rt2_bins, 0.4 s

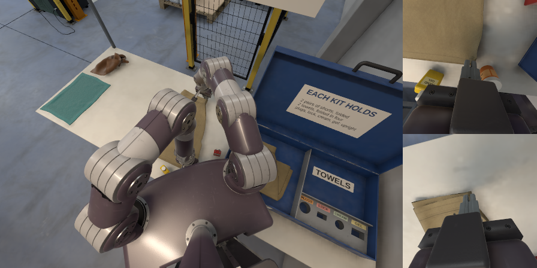R 601 -274 856, 19 -22 -96, -74 -67 0, 4. L 220 -36 848, 0 -1 -100, -74 -67 1, 4. Base. Head -20 64. Camera 1 -23 1657, 41 -15 -90, -34 -94 0

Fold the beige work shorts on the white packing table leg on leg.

0 127 126 115 128 128 128 236 127 128 113 128 128 128 237 128 128 128 128 128
